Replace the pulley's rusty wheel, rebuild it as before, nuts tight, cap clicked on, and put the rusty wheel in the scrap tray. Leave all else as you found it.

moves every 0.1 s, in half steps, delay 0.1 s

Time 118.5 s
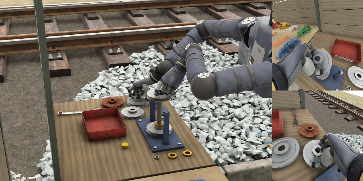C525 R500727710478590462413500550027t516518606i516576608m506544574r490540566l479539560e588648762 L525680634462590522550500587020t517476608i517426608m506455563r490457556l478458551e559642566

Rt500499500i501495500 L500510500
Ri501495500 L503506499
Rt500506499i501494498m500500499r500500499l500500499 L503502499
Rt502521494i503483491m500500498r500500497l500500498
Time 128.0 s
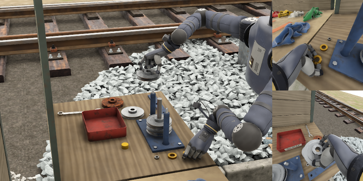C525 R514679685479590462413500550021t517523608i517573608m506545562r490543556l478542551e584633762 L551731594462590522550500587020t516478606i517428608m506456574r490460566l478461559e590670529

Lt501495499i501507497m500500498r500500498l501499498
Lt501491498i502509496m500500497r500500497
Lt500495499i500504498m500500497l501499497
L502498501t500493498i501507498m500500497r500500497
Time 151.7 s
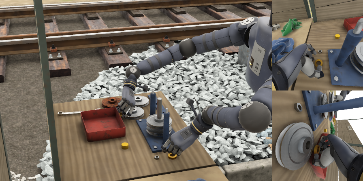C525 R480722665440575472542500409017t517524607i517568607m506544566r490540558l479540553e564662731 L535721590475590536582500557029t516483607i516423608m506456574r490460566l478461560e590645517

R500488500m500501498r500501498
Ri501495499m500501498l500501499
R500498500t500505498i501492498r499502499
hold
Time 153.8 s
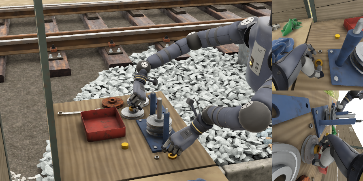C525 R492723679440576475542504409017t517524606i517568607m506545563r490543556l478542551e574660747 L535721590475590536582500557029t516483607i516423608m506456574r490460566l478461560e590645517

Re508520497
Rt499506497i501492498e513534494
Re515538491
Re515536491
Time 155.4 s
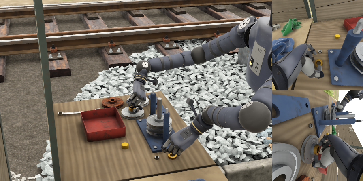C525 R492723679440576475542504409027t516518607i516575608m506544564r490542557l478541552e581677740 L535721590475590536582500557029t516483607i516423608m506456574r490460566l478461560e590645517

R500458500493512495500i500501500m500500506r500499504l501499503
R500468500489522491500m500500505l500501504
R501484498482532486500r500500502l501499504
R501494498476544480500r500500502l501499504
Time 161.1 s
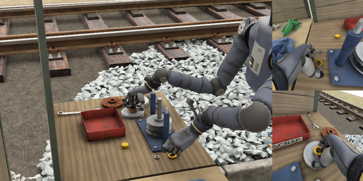C525 R494724679478590462414500551022t517520607i517570608m506543573r490540565l479539558e600706707 L535721590475590536582500557029t516483607i516423608m506456574r490460566l478461560e590645517

R500480500500498500500t501517494i503482492m500500497r500500497l501501497e492494510
R500462500m500500497
R499448502t501516494m500500497r500500497l500500498
R503466499m500500497r500501497l500500498
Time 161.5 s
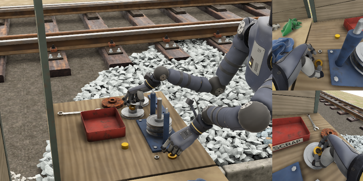C525 R494720679478590462413500550017t517523607i518567607m506543569r490540561l479540555e599705708 L535721590475590536582500557029t516483607i516423608m506456574r490460566l478461560e590645517

R500484500
Rm500500497r500501498l500501498
R500498500
hold
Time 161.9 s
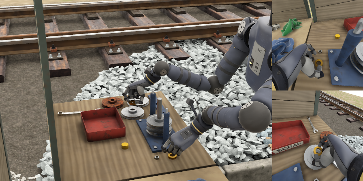C525 R494716679478590462413500550017t517523607i517567607m506543565r490541558l479540553e597704708 L535721590475590536582500557029t516483607i516423608m506456574r490460566l478461560e590645517

Rt501515494i503485493m500501499r499501499l500501499
R499496497
R498474484e485494500
R498448467m500501499r500501499e467482508
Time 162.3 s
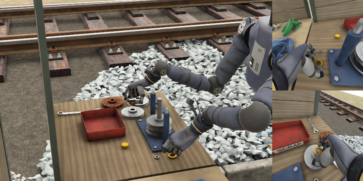C525 R494715678478590462413500550017t517524607i518567608m506544563r490542557l478541551e596704708 L535721590475590536582500557029t516483607i516423608m506456574r490460566l478461560e590645517

R498428456e456476497
R499418448e447470494
R503418443e443468492
R511422442e445464493
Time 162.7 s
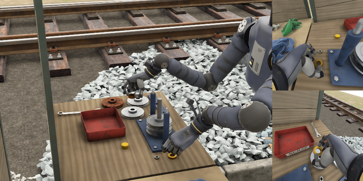C525 R494701669478590462413500550017t517524607i518567608m506545563r490542556l478542551e588699708 L535721590475590536582500557029t516483607i516423608m506456574r490460566l478461560e590645517

R524432434e456468487
R539446430e465474486
R555466427e476482490
R565480429e483486495
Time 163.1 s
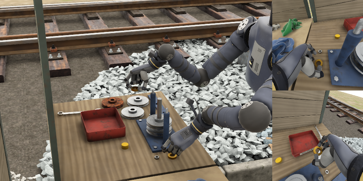C525 R500685653478590462414500550017t517524607i518567608m506545563r490542556l478542551e577692705 L535721590475590536582500557029t516483607i516423608m506456574r490460566l478461560e590645517

R571492431e486486497
R572498434e481482499
R568500439e477478497
R560500447e477480493
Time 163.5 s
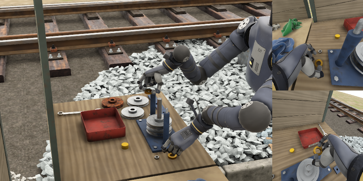C525 R514684640478590462414499550017t517524607i518567608m506545563r490542556l478542551e574689704 L535721590475590536582500557029t516483607i516423608m506456574r490460566l478461560e590645517

R539500466e487488490
R517500485e494496493
R504500495
hold
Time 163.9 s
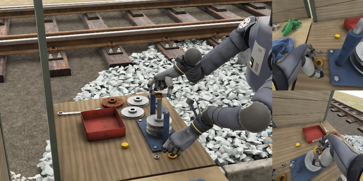C525 R523684632478590462413500550017t517524607i518567608m506545563r490542556l478542551e571687703 L535721590475590536582500557029t516483607i516423608m506456574r490460566l478461560e590645517

hold
hold
R502504501
R502508501
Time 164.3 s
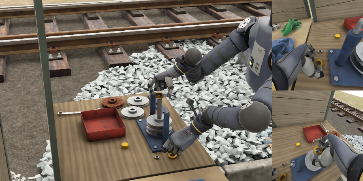C525 R523684632478590462413500550017t517524607i518567608m506545563r490542556l478541551e571687702 L535721590475590536582500557029t516483607i516423608m506456574r490460566l478461560e590645517

R502508501
R502508501
R502508501
R500508500
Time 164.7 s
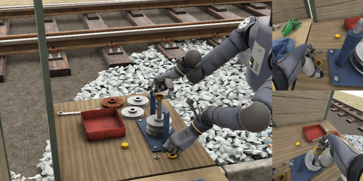C525 R524686632478590462413500550017t517524607i518567608m506545563r490542556l478541551e572688703 L535721590475590536582500557029t516483607i516423608m506456574r490460566l478461560e590645517

hold
R500502500
hold
hold
hold
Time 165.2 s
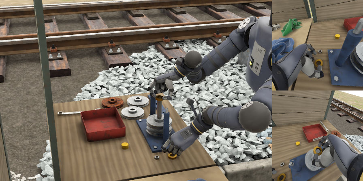C525 R524687632478590462413500550017t517524607i518567608m506545563r490542556l478541551e572688703 L535721590475590536582500557029t516483607i516423608m506456574r490460566l478461560e590645517

R500506500 L500518500
R500512500t502515493i502485493r500501500 L500538500
R500520500 L499542502
R500524500 L500534500
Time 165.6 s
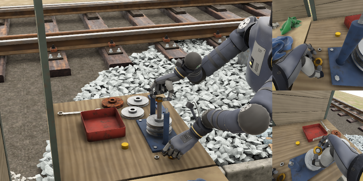C525 R524689632478590462413500550017t518524607i518567608m506545563r490543556l478542551e573689704 L535727590475590536582500557029t516483607i516423608m506456574r490460566l478461560e590647518

R500530500 L502522501e495508507
R500536500 L500512500
R500538500
R500538500
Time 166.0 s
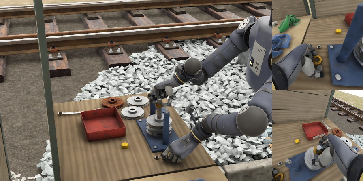C525 R524697632478590462413500550017t519524607i518567608m506545563r490543556l478542551e577692706 L535731590475590536582500557029t517483607i516423608m506456574r490460566l478461560e589650519

R500536500 Lt499501500
R500536500e511508511 Li499500500
R500534500e510506513
R500534500
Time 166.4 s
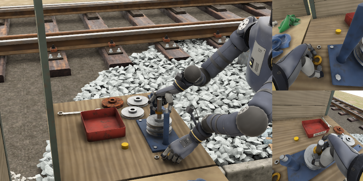C525 R524704632478590462413500550017t519524607i518568608m506545563r490543556l478542551e579694708 L535731590475590536582500557029t516483607i516423608m506456574r490460566l478461560e589650519

R500530500
R500522500
R498512499
R500506500
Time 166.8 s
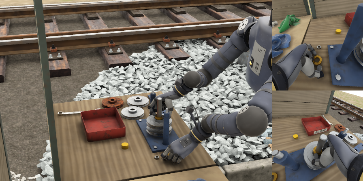C525 R524710632478590462413500550017t519524607i518568608m506545563r490543556l478542551e582695709 L535730590475590536582500557029t516484607i516423608m506456574r490460566l478461560e589650519

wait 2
Lt500496500i500505500
hold
Lt500496500
Lt500496500i500505500
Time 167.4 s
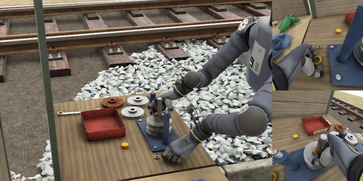C525 R524710632478590462413500550017t519524607i519568608m506545563r490543556l478542551e582695709 L535731590475590536582500557025t516481607i516426608m506456574r490460566l478461560e589650519

Li500505500
Li501505500
Lt500501500i500501500
Lt500497499i501505498m500500499r500499499l500499499
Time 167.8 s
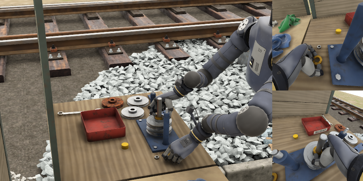C525 R524710632478590462413500550017t519524607i519568608m506545563r490543556l478542551e582695709 L535731590475590536582500557020t517478607i517431608m506456574r490460566l478461560e589650519

Lt500490497i502510495m500500497r500500497l501500497
L500500500t500488496i502512494l501499497
L500490500t500493498i501507497m500500497r500500497
L499480502t499496498i500505498m500500497r500500497l501499498
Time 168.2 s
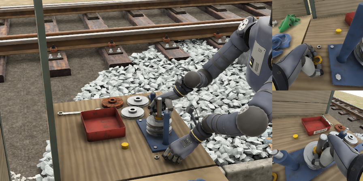C525 R524710632478590462413500550017t519524607i519568608m506545563r490543556l478542551e582695709 L535731590475590536582500557018t517478606i517432607m506456572r490460563l479461557e589650519

Rt499514493 L499464502m500500497r500500497l500500498
L497452501m500500497r500500497l500500498
L500448500m500500497r500500497l500500498e500468494
L500452500t500496498i501506498m500500497l500499498
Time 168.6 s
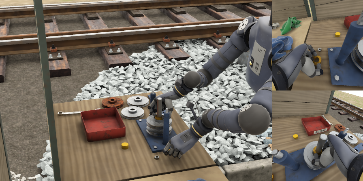C525 R524710632478590462413500550017t519524607i519568608m506545563r490543556l478542551e582695709 L535724590475590536582500557017t517476606i517432607m506456568r490460560l479460555e590647518

L498466499t500495498i501508497m500500497r500499498l500499498
L497482501t500493497i502510496m500500497l500499498
L500494500t500491497i502511496m500499498r500499499
Lt500490496i502512495r499499499l500499499
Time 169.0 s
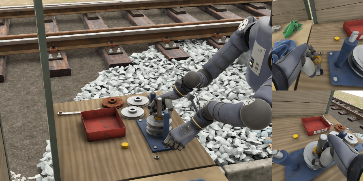C525 R524710632478590462413500550017t518524607i519568608m506545563r490543556l478542551e582695709 L535716590475590536582500557017t517476607i517432607m506456564r490459557l478459552e590642516

Lt500488495i502514494m500499499
Lr500499499
Lt501485494i503517493r500499499
hold
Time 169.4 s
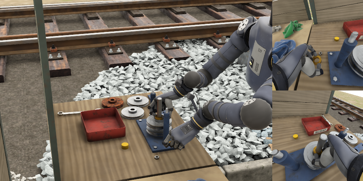C525 R524710632478590462413500550017t518524607i519568608m506545563r490543556l478542551e582695709 L535716590475590536582500557018t517476607i517432607m506455563r490458556l478458551e590642516

L497500501
L496502500
hold
L500500500
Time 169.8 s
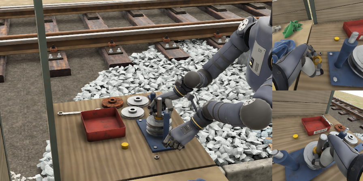C525 R524710632478590462413500550017t518524607i519568608m506545563r490543556l478542551e582695709 L535716590475590536582500557018t518476607i517433608m506455563r490458556l478458551e590642516

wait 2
Rt499507497i500492497
Rt499500500i500499500
Rt500498500i500501500
R500498500t500497500i501503500
